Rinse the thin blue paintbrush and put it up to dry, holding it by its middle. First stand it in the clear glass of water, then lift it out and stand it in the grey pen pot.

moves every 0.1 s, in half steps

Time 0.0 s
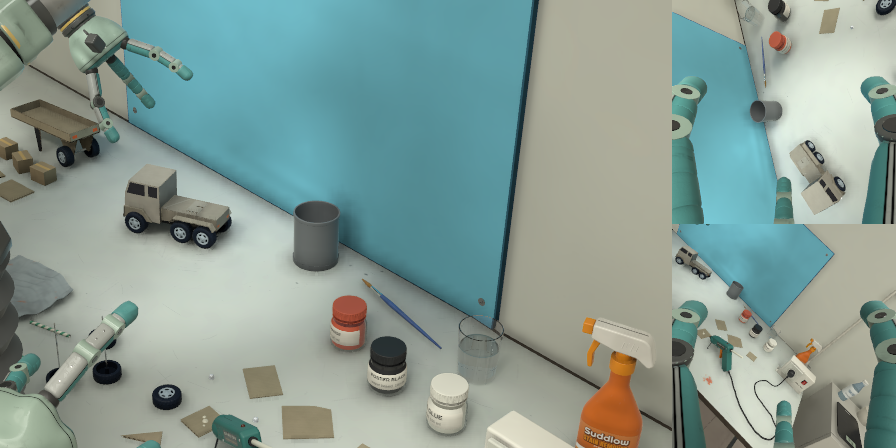C530 R450663451542507590590485459142t500418647i571541647m429541647e364689382 L432679643565573481444530423142t500582647i571459647m429459647e441601618

R498498500 L498498500
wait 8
L502496498t500499500i499500500m501501500
L533498494505502505500t500491500i492505500m508505500
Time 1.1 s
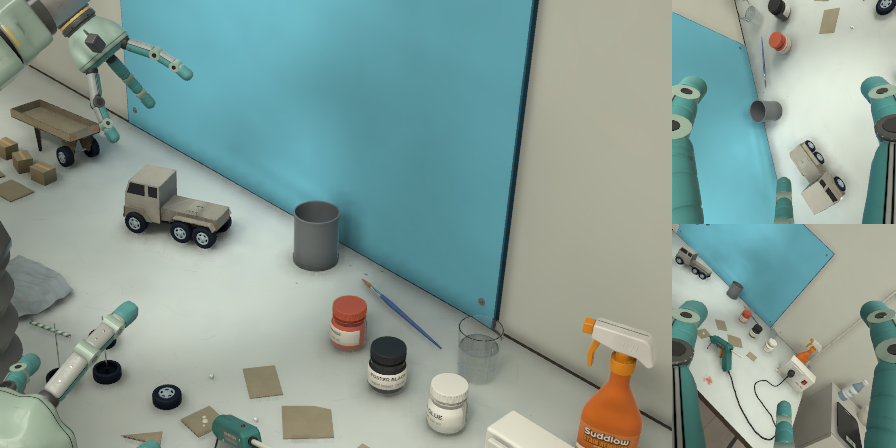C530 R450663451542507590590485459142t500418647i571541647m429541647e364689382 L432679643565573481444530423142t500582647i571459647m429459647e441601618

L570500487509504511500t500488500i490506500m510506500
L603502481512506516500t500489500i490506500m510505500
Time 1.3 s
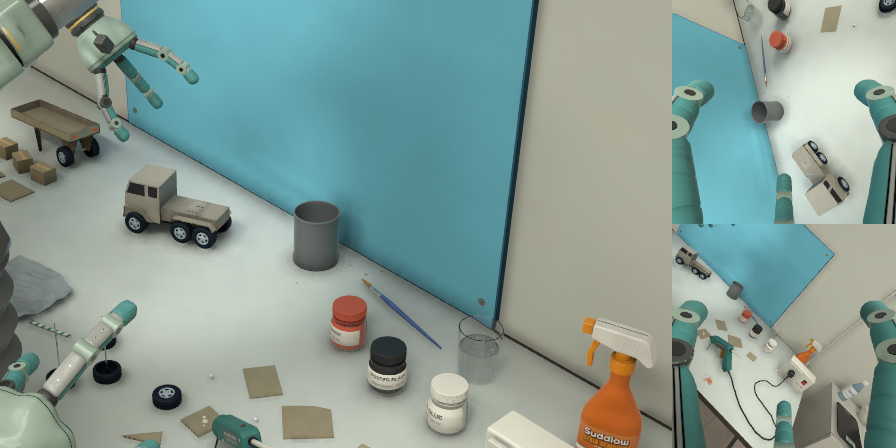C530 R450662451542507590590484459142t500418647i571541647m429541647e364689382 L437679642563575482442531424132t500574647i564463647m436463647e447603612

L622504477514506518500t500492500i491505500m510505500
R498498498 L628506476514506518500t500494500i490506500m510505500
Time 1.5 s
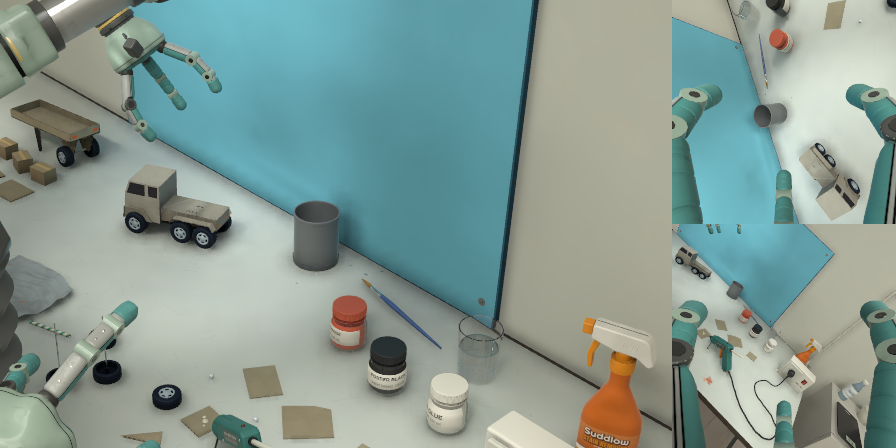C530 R450663451542507590590485459142t500418647i571541647m429541647e364689382 L447680641558580484439530427120t500568647i559466647m441466647e456607602

L628508476514506518500t500495500i490506500m510506500
L628510478514506516500t500495500i490505500m509506500
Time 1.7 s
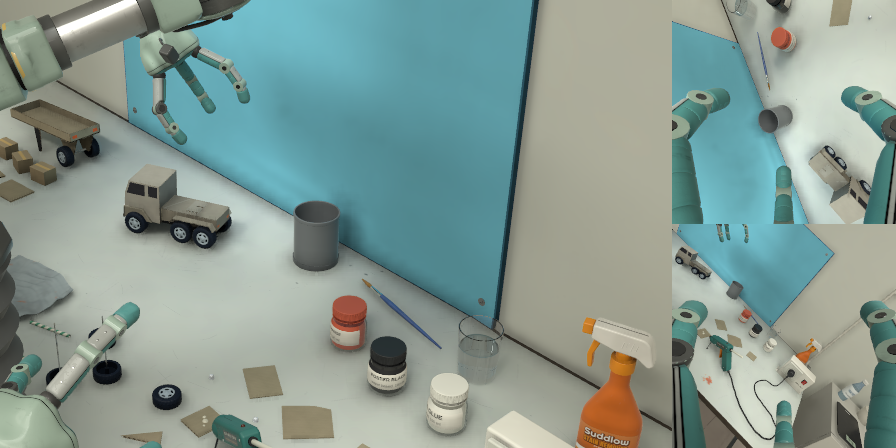C530 R450663451542507590590485459142t500418647i571541647m429541647e364689382 L459681639553584487436529429108t500565647i552470647m448469647e463615591

L628510478514506516500t500493500i490506500m510506500
L628512478514506516500t500492500i490506500m510506500
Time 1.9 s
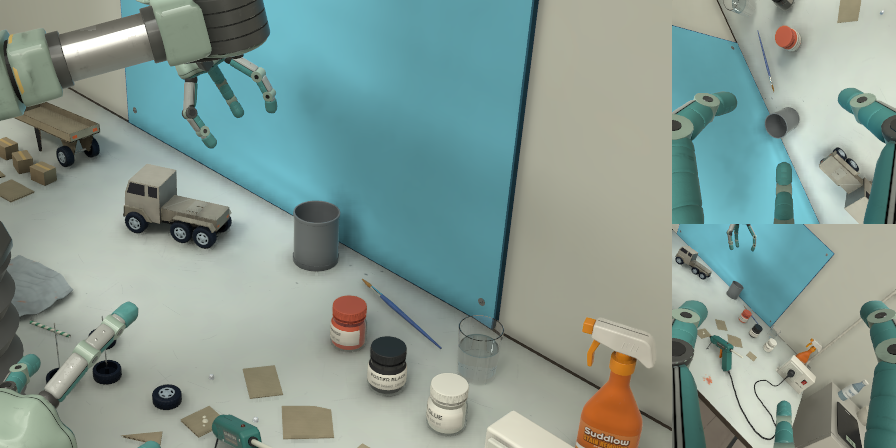C530 R450663451542507590590485459142t500418647i571541647m429541647e363689382 L467682638550586489434529431100t500562647i548472647m452472647e468623581

L630514476514506516500t500491500i490506498m510506498
L630516476514506516500t500491500i490506494m510506494e515606433
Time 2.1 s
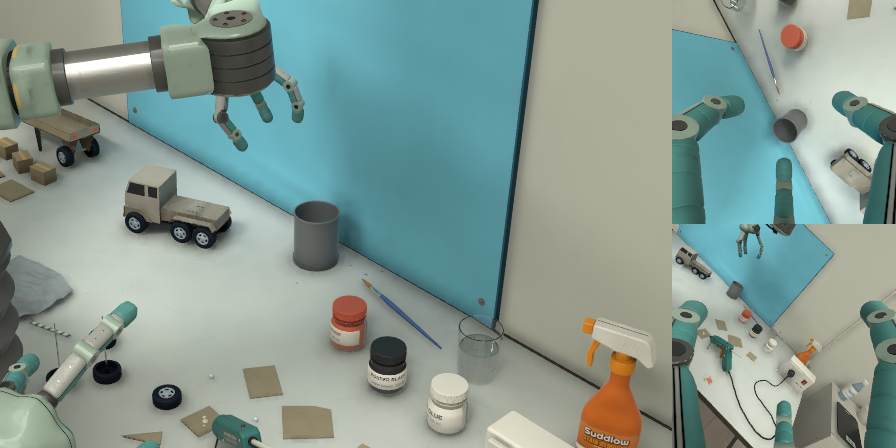C530 R450662451542507590590485459142t500418647i571541647m429541647e363689382 L481683636543590492430528434084t500556647i541477647m459477646e471633573

L630516476514506516500t500492500i490506490m510506490
L628518478514506516500t500492500i489506488m511506488
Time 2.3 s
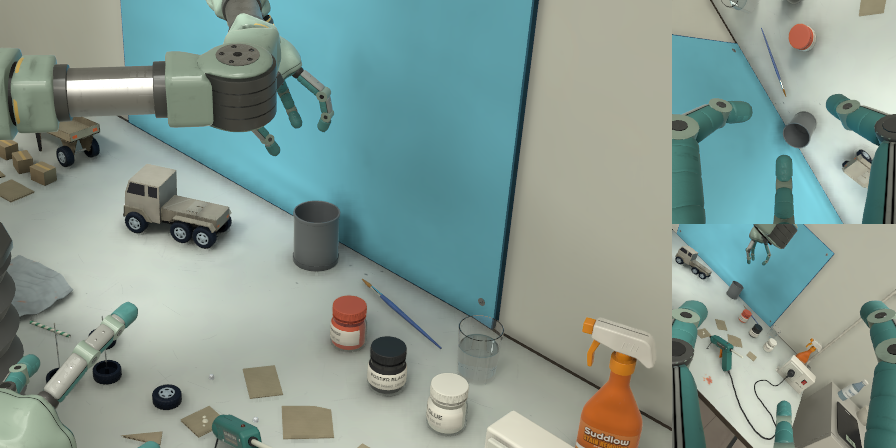C530 R450663451542507590590485459142t500418647i571541647m429541647e364690382 L493685634538592495427527437069t500550647i533481641m467481641e472642568

L628520478514506516500t500489493i490505491m510505491
L626524478514506516500t500488490i492505495m508505495
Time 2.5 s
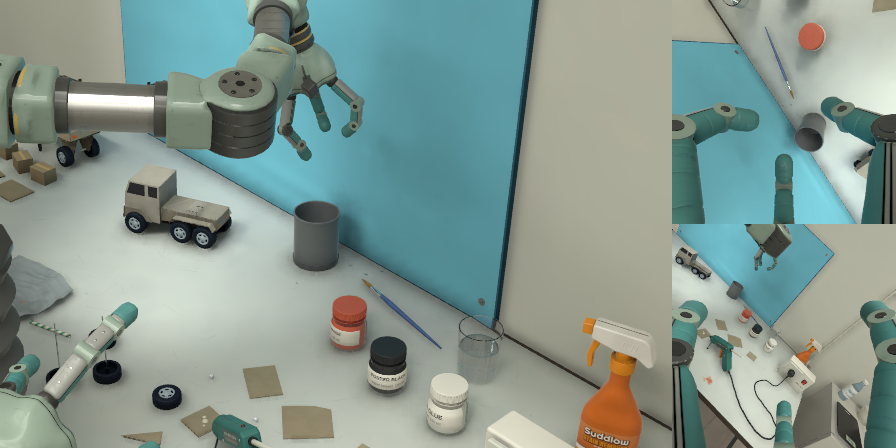C530 R450663451542507590590485459142t500418647i571541647m429541647e364689382 L504687632533594498425525439055t500544646i527484634m473484634e471649568

L626530478514504516500t500489488i498501499m502501499
L619536481514504514500t500488492i497502500m503502500
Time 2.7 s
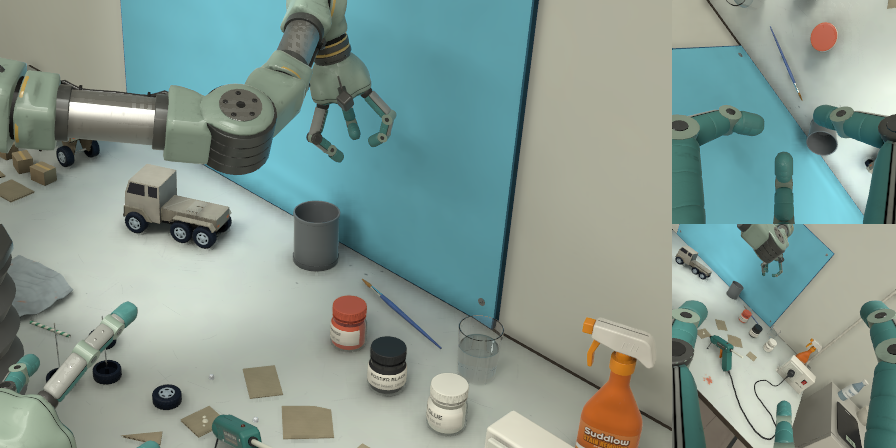C530 R450662451542507590590485459142t500418647i571541647m429541647e364689382 L516690630528596501422523441044t500536638i524486633m476486633e471655570

L611542482512504514500t500491495i498501500
L591552485512506514500t500493498
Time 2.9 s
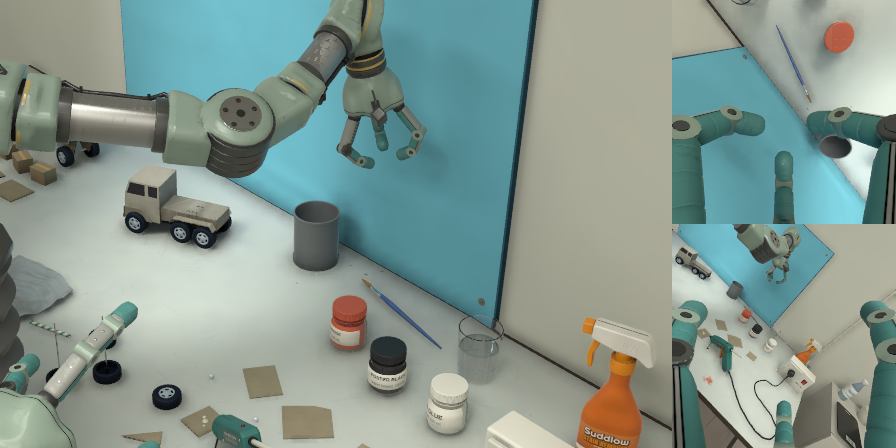C530 R450662451542507590590485459142t500418647i571541647m429541647e364689382 L526694629522597505420521443038t500529633i523487633m477487633e470657574

L570560491512506514500t500503502i495503497m505503497
L543548495511504509500t500507503i499500500m501500500
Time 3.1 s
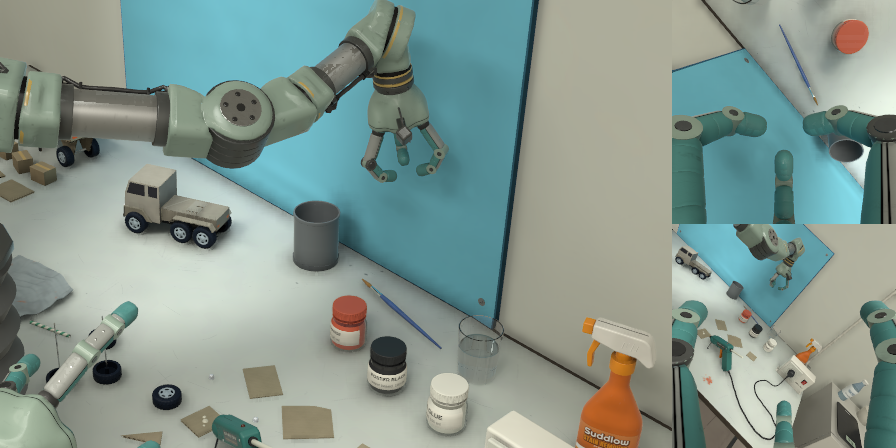C530 R450662451542507590590485459142t500418647i571541647m429541647e364689382 L533700627517598508418519446035t500528633i521488632m479488632e469656580

Lt500500499
Lt500490496i497502499m503502499
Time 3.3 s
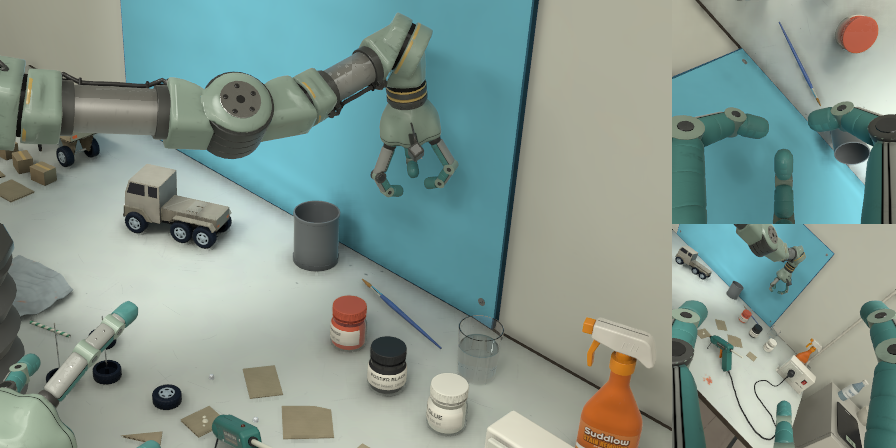C530 R450662451542507590590485459142t500418647i571541647m429541647e364689382 L536704627515598510417518447037t500532635i520488632m480488632e469655583

Lt500483492i489507493m511507493
Lt500497499i501500500m498499500
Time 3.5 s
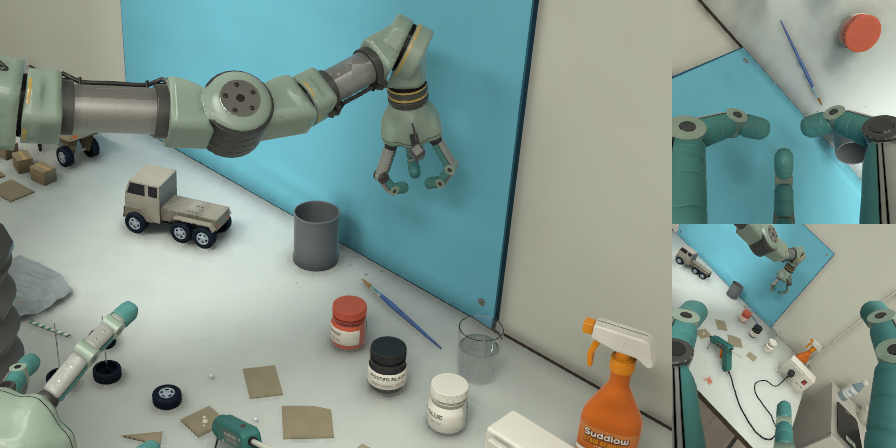C530 R450662451542507590590485459142t500418647i571541647m429541647e364689382 L536703627515598510417518447025t500522631i517490630m483490630e469655583

Lm495497502
Lt500506503i507496504
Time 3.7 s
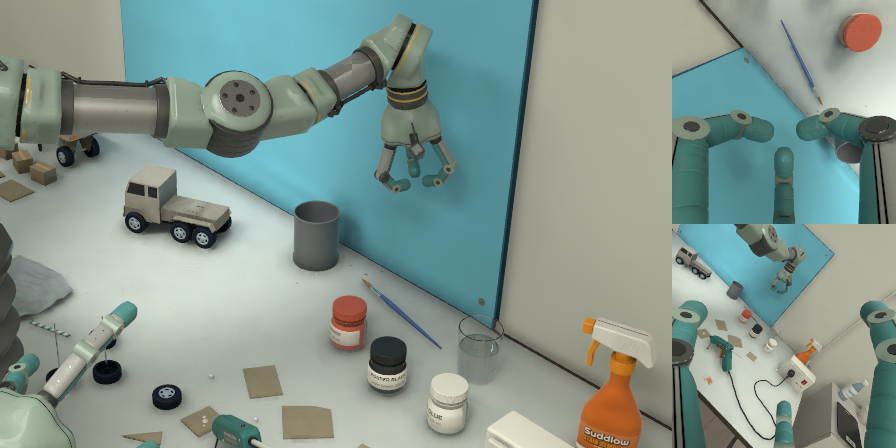C530 R450662451542507590590485459142t500418647i571541647m429541647e364689382 L536703628516598510417519447027t500522631i518490631m482489631e469655583

L494496501
L492494501
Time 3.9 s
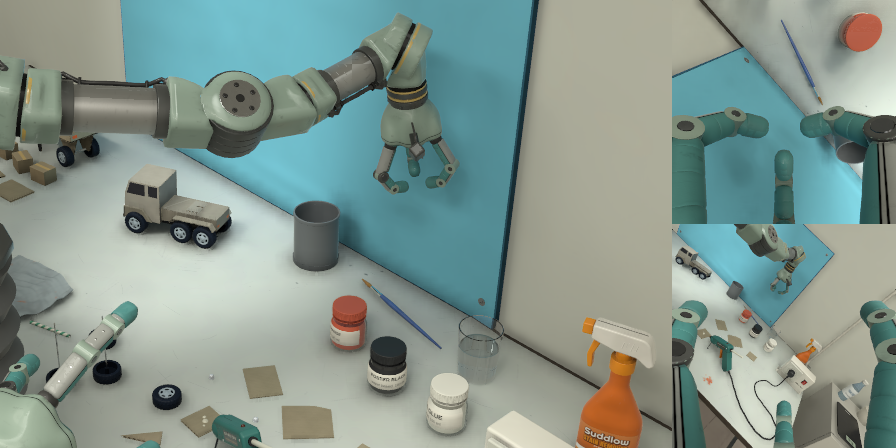C530 R450663451542507590590485459142t500418647i571541647m429541647e364689382 L536703628516598510417519447033t500525632i521488632m479488632e469655583

L492492501
hold
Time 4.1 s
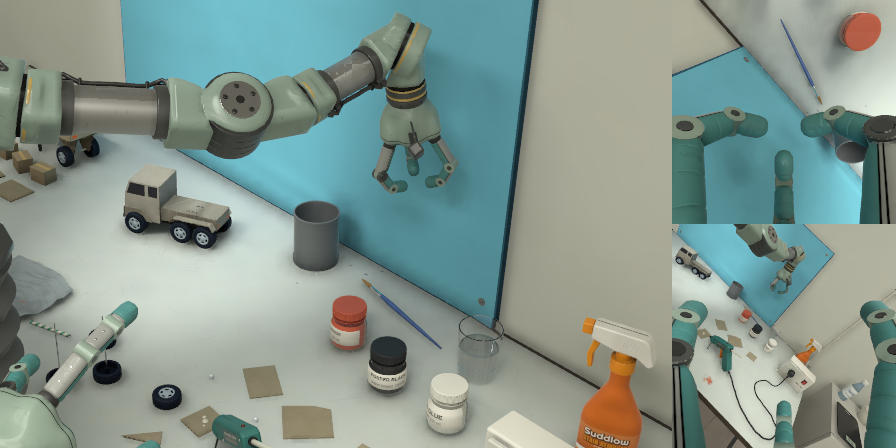C530 R450662451542507590590485459142t500418647i571541647m429541647e364689382 L536703628516598510418519447033t500525632i521488632m478487632e469655582

hold
hold
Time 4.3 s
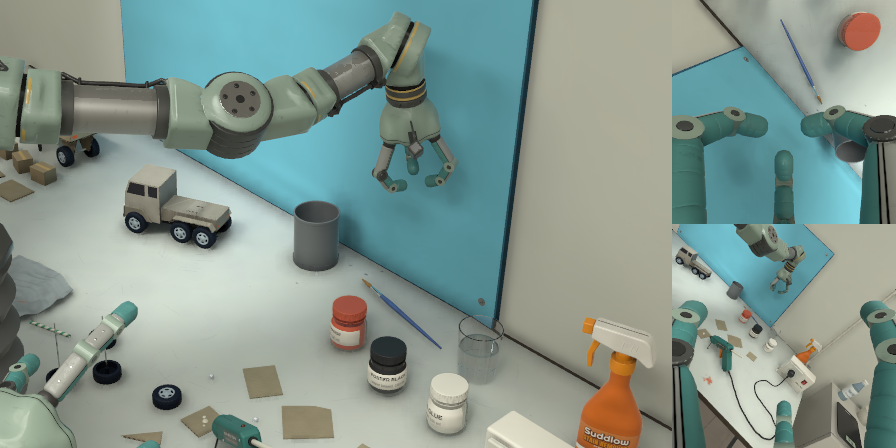C530 R450662451542507590590485459142t500418647i571541647m429541647e364689382 L535703628516598510418519447034t500525632i521488632m478487632e469655582

hold
R496500499 L494498497
R496506499 L494504497
R496516499e503518504 L494516497e500516498
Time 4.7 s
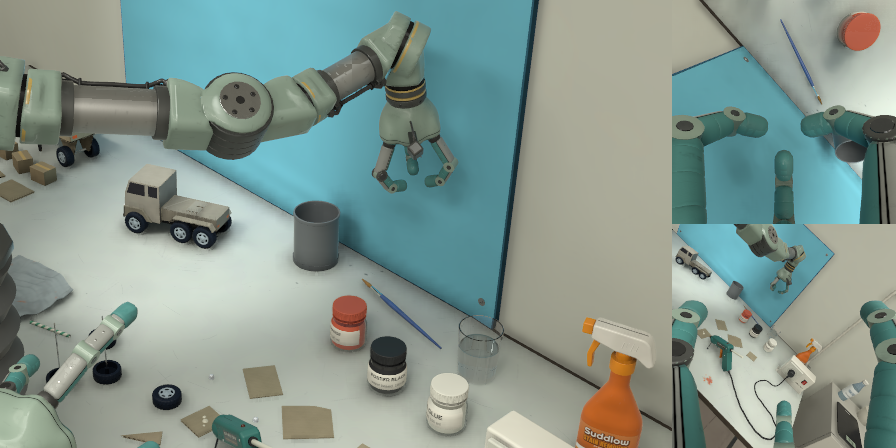C530 R450663451542507590590485459142t500418647i571541647m429541647e363690382 L535703628516598510418519447034t500525632i521488632m478487632e469656582

R498530500e506532503 L496530499e500528500
R498544500e506548503 L496544499e500544502
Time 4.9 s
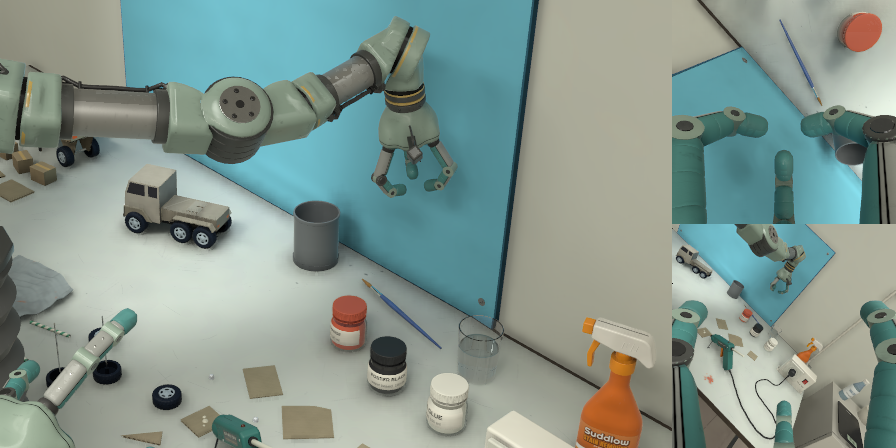C530 R450665451542507590590485459142t500418647i571541647m429541647e363692382 L535706628516598510418519447034t500525632i521488632m478487632e469658582

R498554500e504556502 L496554499e500552502
R498560500e501560504 L496558499e500556502
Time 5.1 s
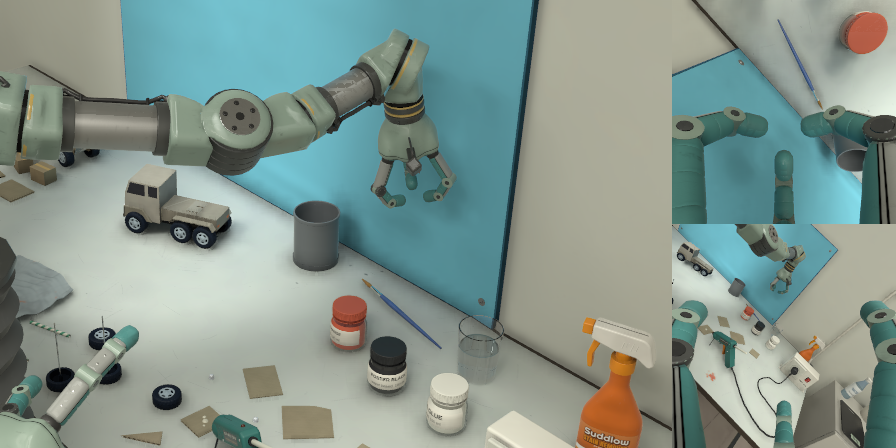C530 R450670451542507590590485459142t500418647i571541647m429541647e363697382 L535710628516598510417519447034t500525632i521488632m478487632e469662582

R498560500e501558504 L496558499e500556502
R498554500e504556502 L496552498e500552502
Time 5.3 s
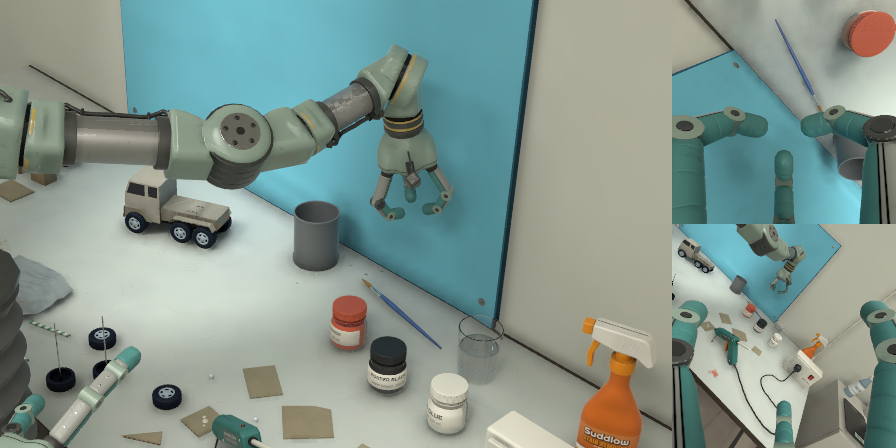C530 R450676451542507590590485459142t500418647i571541647m429541647e363702383 L535716628516598510418519447034t500525632i521488632m478487632e468668582

R496550499e506552501 L496548499e500550502
R496550499e506554501 L496548499e500552502
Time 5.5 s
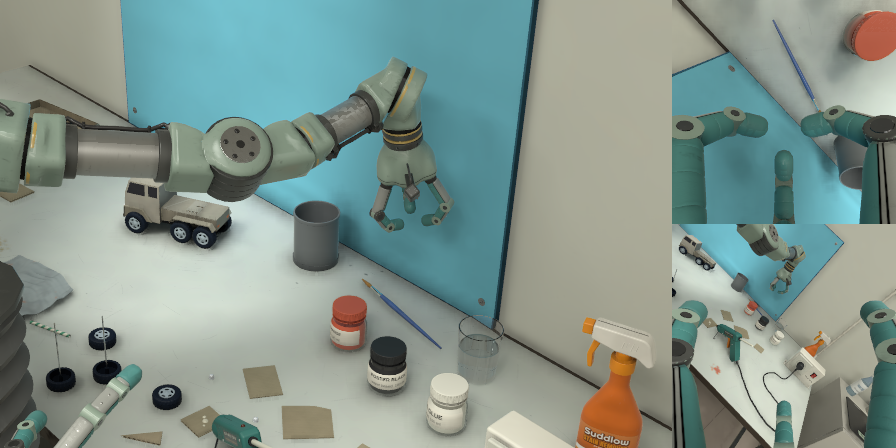C530 R450681451542507590590485459142t500418647i571541647m429541647e363707383 L535721628516598510418519447034t500525632i521488632m478487632e469672582

R498552500e504556501 L496552499e500554502
R498552500e506556503 L496552499e500554502
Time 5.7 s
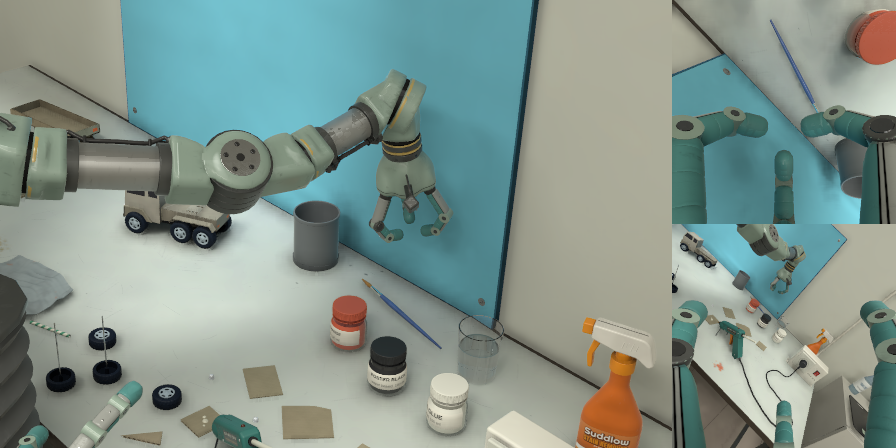C530 R450686451542507590590485459142t500418647i571541647m429541647e363711383 L535726628516598510418519447034t500525632i521488632m478487632e469677582

R498552500e504556502 L496552499e500554502
R498552500e504554502 L496550499e500552502
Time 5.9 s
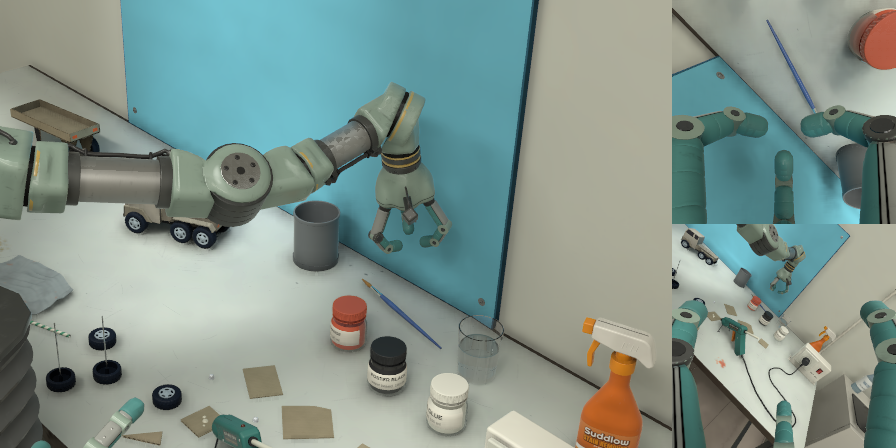C530 R450690451542507590590485459142t500418647i571541647m429541647e363716383 L535731628516598510418519447034t500525632i521488632m478487632e468682582

R498550500e504554502 L496548499e500552502
R498548500e504552501 L496546499e500550502
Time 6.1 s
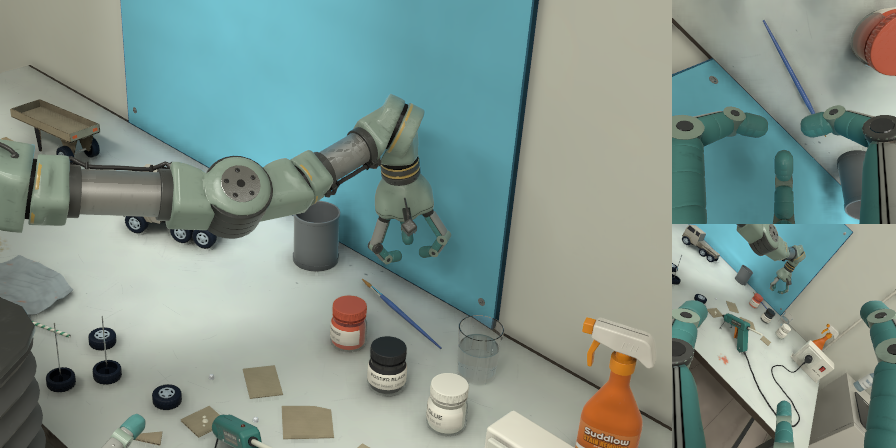C530 R450695451542507590590485459142t500418647i571541647m429541647e363721383 L535735628516598510418519447034t500525632i521488632m478487632e468687582

R496550499e504554501 L496548499e500550502
R496550501e504554501 L496548499e500552502
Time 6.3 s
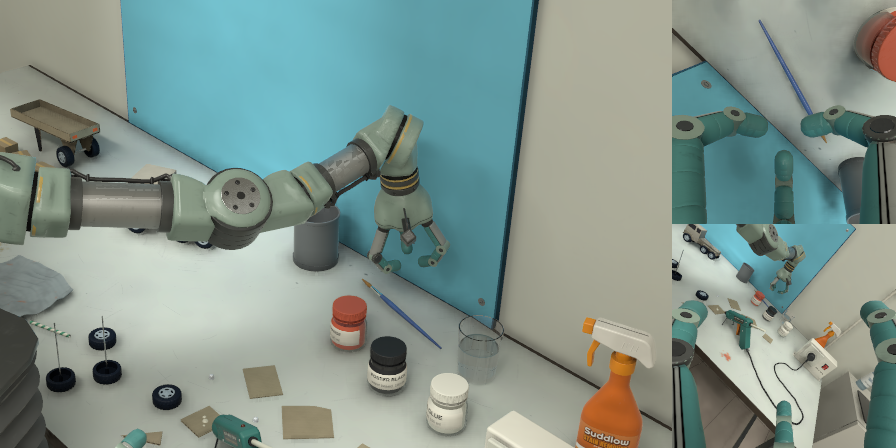C530 R450700451542507590590485459142t500418647i571541647m429541647e363725383 L535740628516598510418519447034t500525632i521488632m478487632e468691582

R498550502e504554501 L496550499e500552502
R498550500e506554501 L496550499e500552502
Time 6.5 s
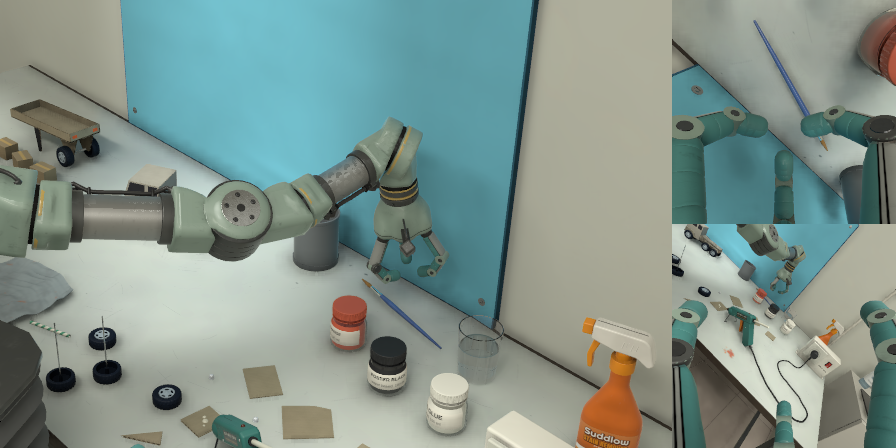C530 R450704451542507590590485459142t500418647i571541647m429541647e363730383 L535744628516598510417519447034t500525632i521488632m478487632e468696582

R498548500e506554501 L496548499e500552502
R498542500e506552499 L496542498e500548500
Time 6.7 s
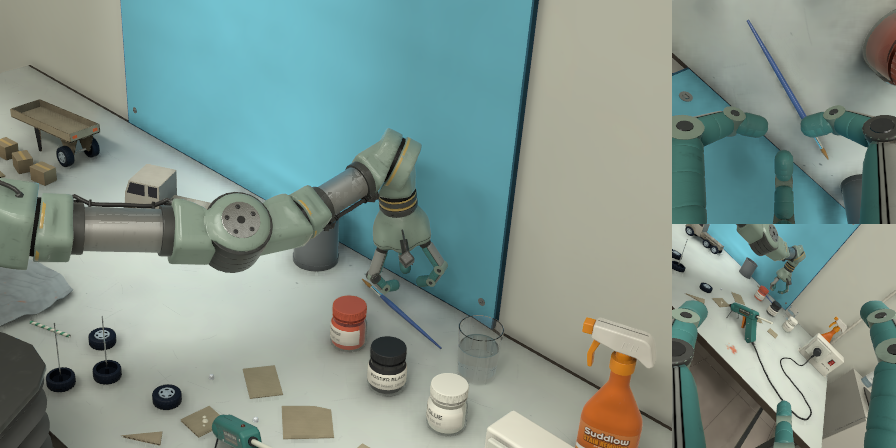C530 R450709451542507590590485459142t500418647i571541647m429541647e363735383 L535749628516598510418519447034t500525632i521488632m478487632e469701582

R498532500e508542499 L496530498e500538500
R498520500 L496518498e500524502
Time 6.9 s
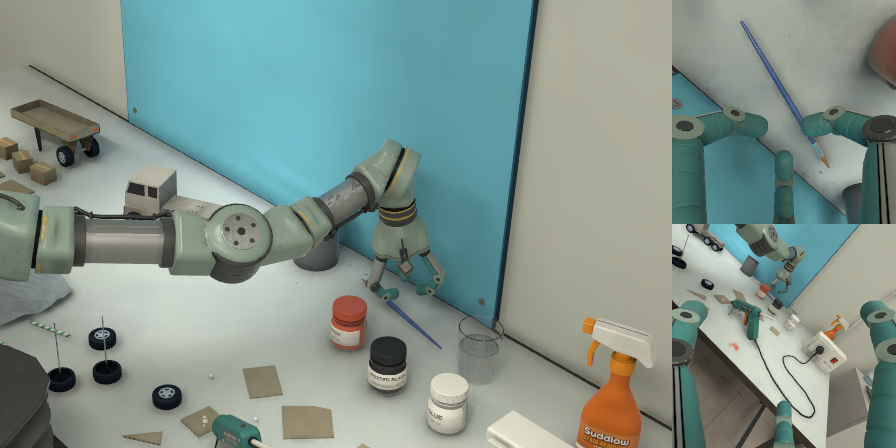C530 R450712451542507590590485459142t500418647i571541647m429541647e363739382 L535753628516598510418519447034t500525632i521488632m478487632e469705582

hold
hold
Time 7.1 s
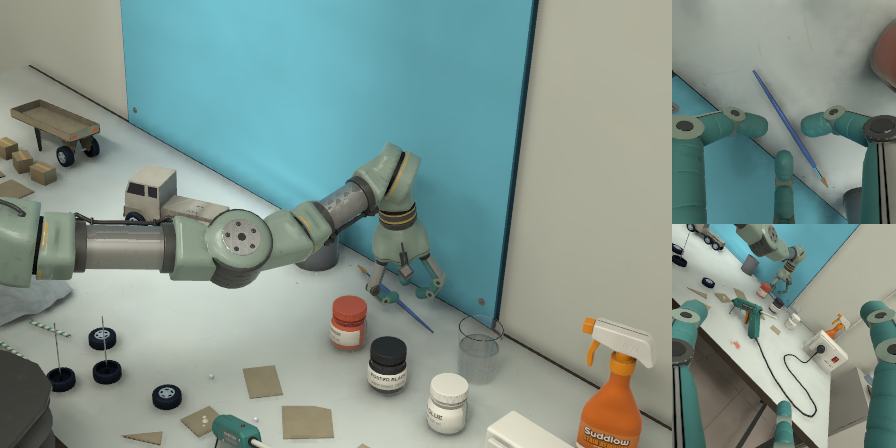C530 R450713451542507590590485459142t500418647i571541647m429541647e364740382 L535754628516598510417519447034t500525632i521488632m478487632e469706582

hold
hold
